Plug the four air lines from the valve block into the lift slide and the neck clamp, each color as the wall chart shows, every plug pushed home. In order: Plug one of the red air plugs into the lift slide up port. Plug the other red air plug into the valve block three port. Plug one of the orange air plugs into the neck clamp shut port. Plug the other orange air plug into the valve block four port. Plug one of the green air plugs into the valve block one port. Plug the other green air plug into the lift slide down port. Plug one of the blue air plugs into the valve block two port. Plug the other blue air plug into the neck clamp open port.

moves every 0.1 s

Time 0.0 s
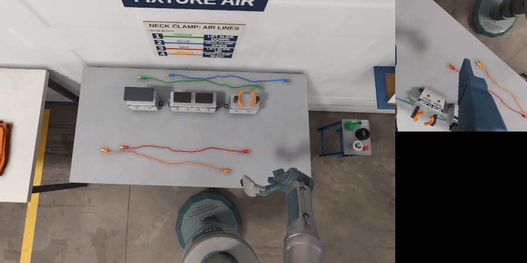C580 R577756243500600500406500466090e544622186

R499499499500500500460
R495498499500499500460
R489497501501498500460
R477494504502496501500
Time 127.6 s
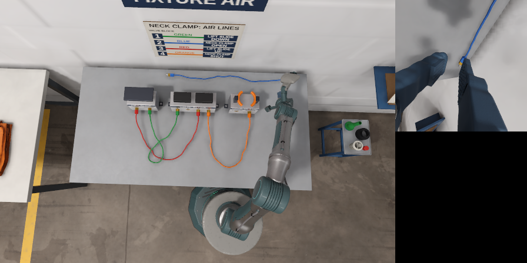C580 R610802356522576561486440579024e563716231

R529510544505510501500
R527515542505509501500
R523518536505508500500
R517519528505507500500
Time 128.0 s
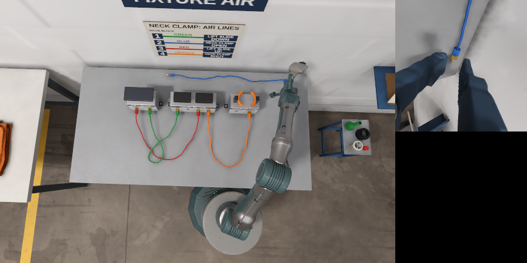C580 R621809372528573562497436577024e570727247

R510516520504505500500
R505511513503503499500
R502506506502502499500
hold
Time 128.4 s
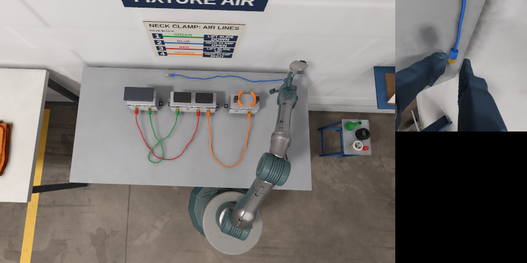C580 R623814377531571563501433574024e572733253

hold
hold
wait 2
R498498499
hold
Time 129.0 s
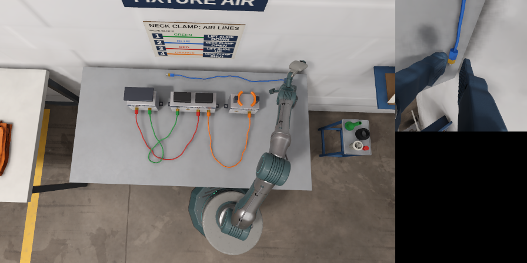C580 R623814377531571563501433574024e572733253

hold
hold
R502502499500500500496
R506505500500501500500
R509510503
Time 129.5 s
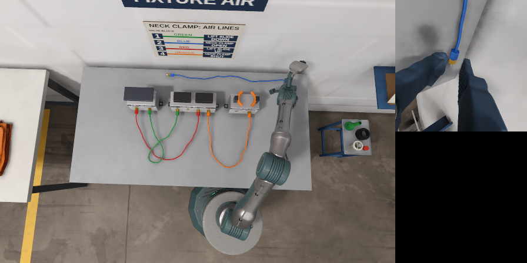C580 R624816378532571563501433574023e572734254

R509512506500502500500
R508513508
R506509508
R504506505
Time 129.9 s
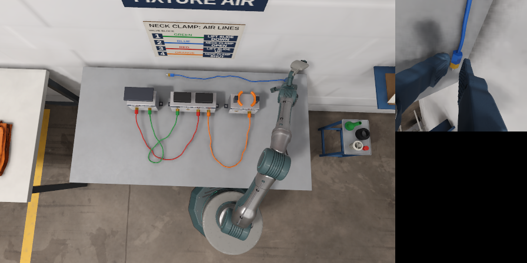C580 R628821381533571562503433575020e575739258

R502503502
R500500501
hold
hold
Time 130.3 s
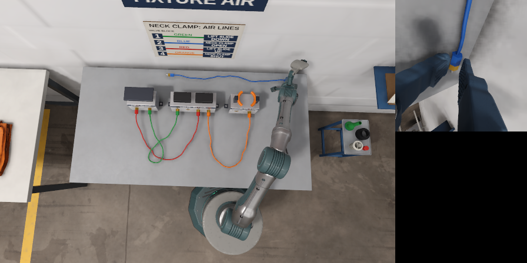C580 R628822382533571562502433575020e575740259

hold
R500498498501500500490
hold
R500498499500500500500
hold
